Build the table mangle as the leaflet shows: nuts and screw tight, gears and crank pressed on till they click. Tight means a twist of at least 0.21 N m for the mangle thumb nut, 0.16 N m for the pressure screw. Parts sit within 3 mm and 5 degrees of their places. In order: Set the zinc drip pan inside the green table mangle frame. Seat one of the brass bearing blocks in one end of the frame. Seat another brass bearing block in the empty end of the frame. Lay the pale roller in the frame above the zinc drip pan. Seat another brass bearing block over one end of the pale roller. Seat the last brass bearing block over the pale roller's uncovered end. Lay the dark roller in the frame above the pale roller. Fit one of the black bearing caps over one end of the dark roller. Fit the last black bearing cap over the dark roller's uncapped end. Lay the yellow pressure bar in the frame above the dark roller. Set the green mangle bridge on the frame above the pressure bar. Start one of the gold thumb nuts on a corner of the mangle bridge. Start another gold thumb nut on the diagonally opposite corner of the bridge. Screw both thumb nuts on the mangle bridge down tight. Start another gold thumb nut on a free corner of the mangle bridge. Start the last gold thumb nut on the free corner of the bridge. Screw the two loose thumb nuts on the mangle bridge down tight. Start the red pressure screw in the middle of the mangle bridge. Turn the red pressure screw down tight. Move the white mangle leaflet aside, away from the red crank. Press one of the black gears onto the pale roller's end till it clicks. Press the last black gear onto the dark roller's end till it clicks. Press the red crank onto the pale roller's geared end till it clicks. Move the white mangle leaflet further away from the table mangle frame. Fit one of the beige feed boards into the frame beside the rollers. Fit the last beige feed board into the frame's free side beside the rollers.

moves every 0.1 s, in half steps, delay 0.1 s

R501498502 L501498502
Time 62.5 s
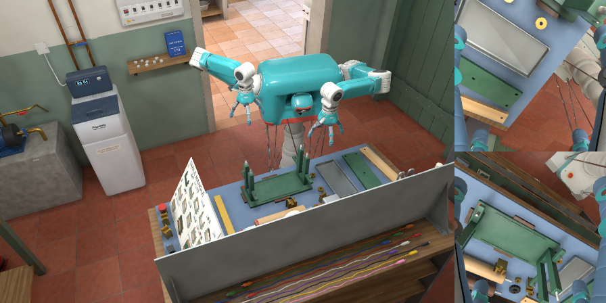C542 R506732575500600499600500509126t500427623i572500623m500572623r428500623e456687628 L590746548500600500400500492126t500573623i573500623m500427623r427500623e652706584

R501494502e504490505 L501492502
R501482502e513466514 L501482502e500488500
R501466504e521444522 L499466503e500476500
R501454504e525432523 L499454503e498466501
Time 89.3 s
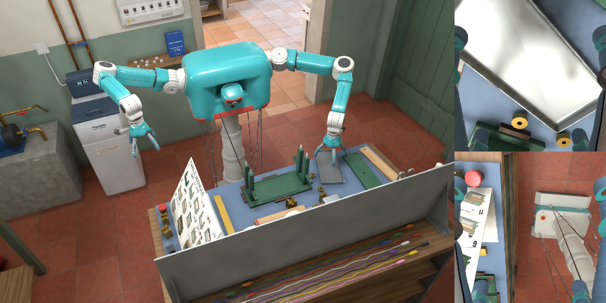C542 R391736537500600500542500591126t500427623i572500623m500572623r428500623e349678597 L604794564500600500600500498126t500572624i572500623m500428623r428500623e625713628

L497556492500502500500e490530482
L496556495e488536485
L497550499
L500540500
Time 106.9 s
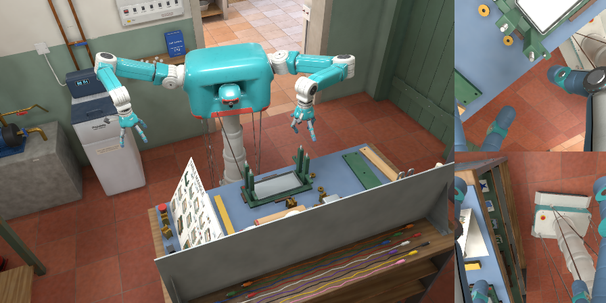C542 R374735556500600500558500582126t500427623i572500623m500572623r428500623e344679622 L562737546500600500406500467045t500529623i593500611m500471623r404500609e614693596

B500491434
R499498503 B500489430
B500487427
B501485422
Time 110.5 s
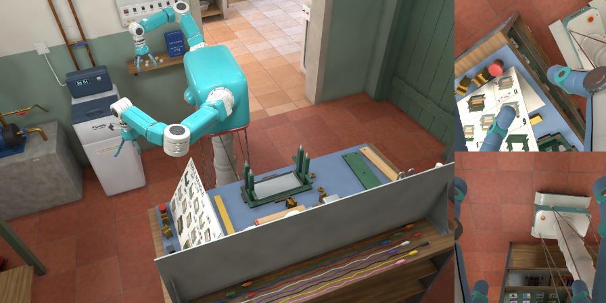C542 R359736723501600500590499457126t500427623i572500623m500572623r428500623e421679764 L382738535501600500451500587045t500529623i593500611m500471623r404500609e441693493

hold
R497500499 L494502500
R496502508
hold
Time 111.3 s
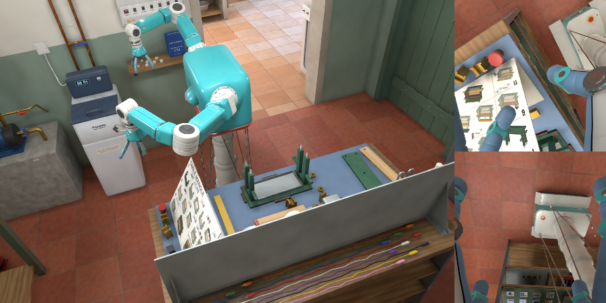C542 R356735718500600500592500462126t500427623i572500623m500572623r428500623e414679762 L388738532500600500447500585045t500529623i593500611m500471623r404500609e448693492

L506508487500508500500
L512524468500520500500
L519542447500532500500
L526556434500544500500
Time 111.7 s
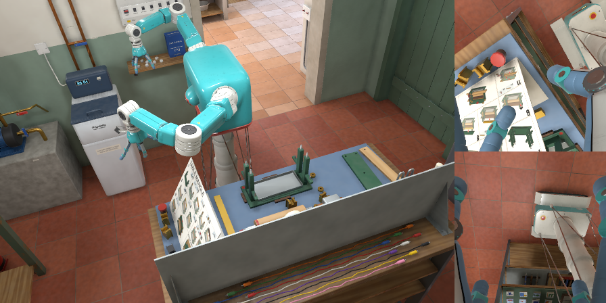C542 R356736719500600500592500462126t500427623i572500623m500572623r428500623e415679762 L389740529500600500453500588045t500529623i593500611m500471623r404500609e451695491

L529566424500550500500
L531568419500552500500
R500496500 L530568417500554500500
L529568418498554501500
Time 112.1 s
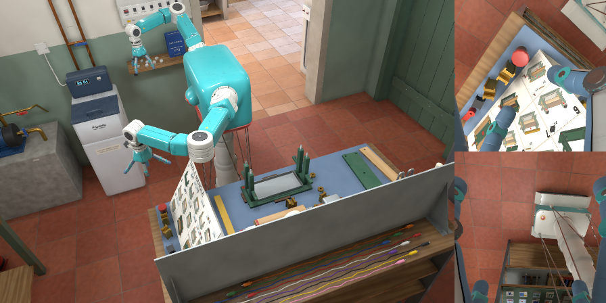C542 R356736718500600500592500462126t500427623i572500623m500572623r428500623e414679762 L395754514500600500486500599045t500529623i593500611m500471623r404500609e462699486

L529570420498554501500
L529568420500554500500
L529568420500556500500
L529568418500556500500
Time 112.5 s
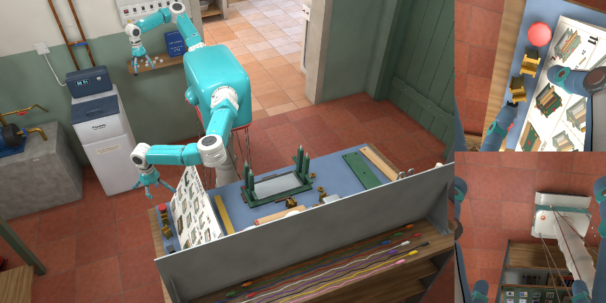C542 R356735718500600500592500462126t500427623i572500623m500572623r428500623e414678762 L401770496500600500526500597045t500529623i593500611m500471623r404500609e472703484

L529568420500552500500
L527564425498550501500
L523552439498542501500
L516536456500532500500
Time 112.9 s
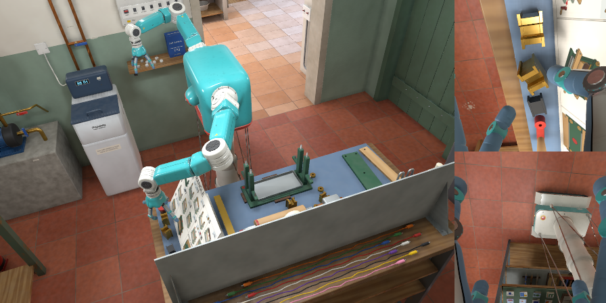C542 R356735718500600500592500462126t500427623i572500623m500572623r428500623e414678762 L407785479500600500561500580045t500529623i593500611m500471623r404500609e476708484

L510520475500520500500
hold
hold
hold
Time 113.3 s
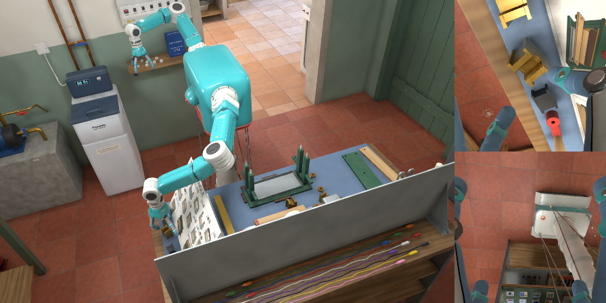C542 R356735718500600500592500462126t500427623i572500623m500572623r428500623e414678762 L409790472500600500572500569045t500529623i593500611m500471623r404500609e476710484

L499516503
L499536504500502500500e490514501
L500546506500504500500e488516502
L498544505
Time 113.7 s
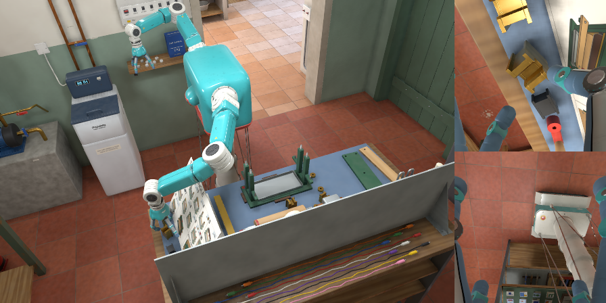C542 R356735718500600500592500462126t500427623i572500623m500572623r428500623e414678762 L409795473500600500573500569045t500529623i593500611m500471623r404500609e475712484

R503498501 L499542504500502500500
L501538502
L500534500
L500530500
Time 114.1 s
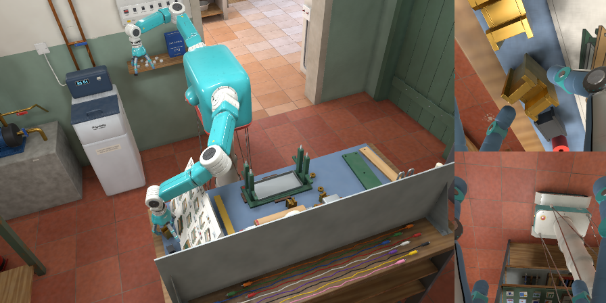C542 R356735718500600500592500462126t500427623i572500623m500572623r428500623e414678762 L409804474500600500574500567045t500529623i593500611m500471623r404500609e472717484

L500516500
L503504501
hold
Lt500496500m500505500
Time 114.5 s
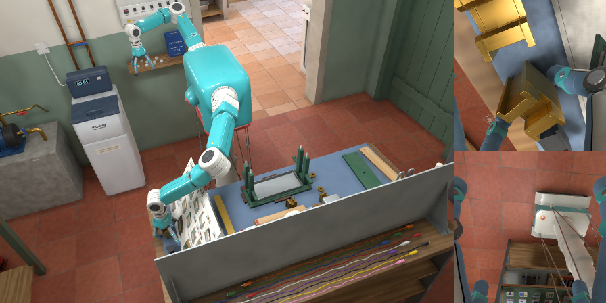C542 R356735718500600500592500462126t500427623i572500623m500572623r428500623e414678762 L409808474500600500574500567045t500529623i593500611m500471623r404500609e471719485

Lt500488500m500513500
Lt500488500
Lt500495498i503500497m500508497
Lt500486492i501500499m500522487r502500502
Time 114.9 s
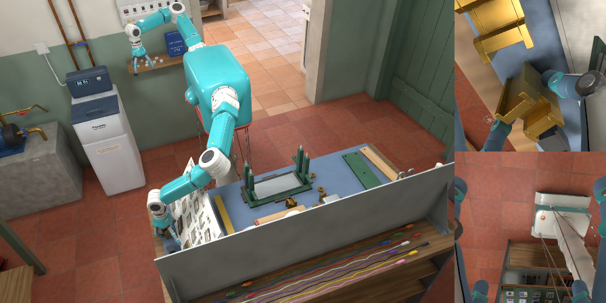C542 R356736718500600500592500462126t500427623i572500623m500572623r428500623e414678762 L409809474500600500574500567028t500520623i593500611m500479624r404500609e471719485

Lt500477485i498500501m500534476r505500504
Lt500471479i496500503m500539467r506500505
Lt500470478i496500503m500540465r506500505
Lt500470477i497500502m500540464r505500504
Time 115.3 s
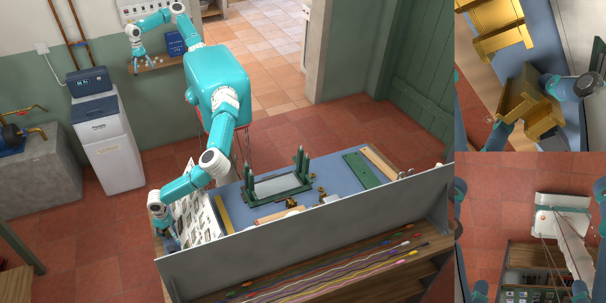C542 R356735718500600500592500462126t500427623i572500623m500572623r428500623e414678762 L409809474500600500574500567023t500518622i589500615m500482622r408500612e471719485

L500494500t500470478r505500504
Lr505500503
Li501500499m500541464
hold
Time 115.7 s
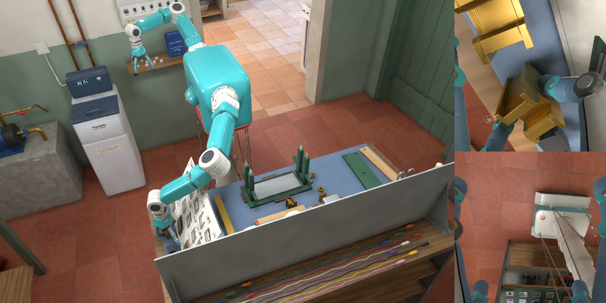C542 R356735718500600500592500462126t500427623i572500623m500572623r428500623e414678762 L409809474500600500574500567023t500518621i583500619m500482622r413500616e471719485

Lr504500502
L500492500i503500498r506500503
hold
Lr505500503
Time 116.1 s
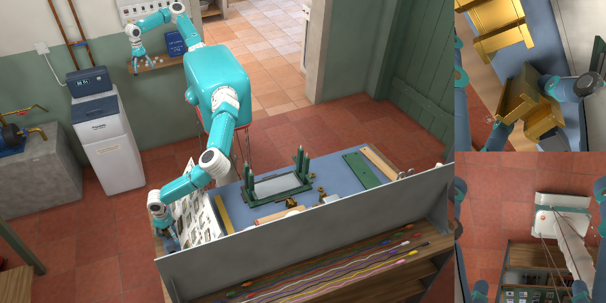C542 R356735718500600500592500462126t500427623i572500623m500572623r428500623e414678762 L409809474500600500574500567023t500518621i581500620m500482622r418500619e471719485

Lr505500502
hold
L501480502
L501452502
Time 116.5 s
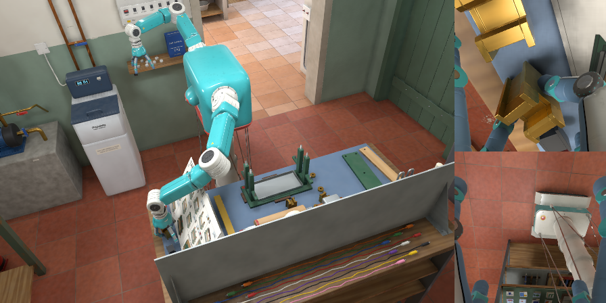C542 R356735718500600500592500462126t500427623i572500623m500572623r428500623e414678762 L409808473500600500574500567023t500518621i582500620m500482622r423500621e471719485

L501420502
L503390501501496502500
L503376501500494500500
L501370502500494500500
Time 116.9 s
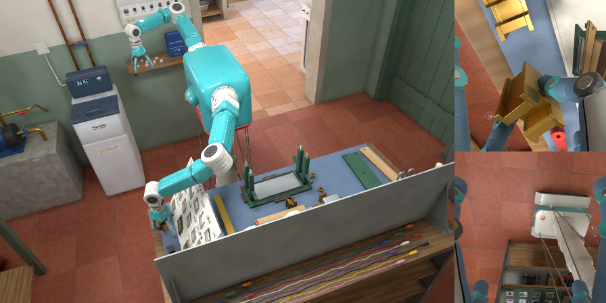C542 R356735718500600500592500462126t500427623i572500623m500572623r428500623e414678762 L409794474500600500573500568023t500518621i582500619m500482622r425500622e475711484

L501372502500494500500
L500372500500494500500
L498372507500492500500
L493374517500490500500
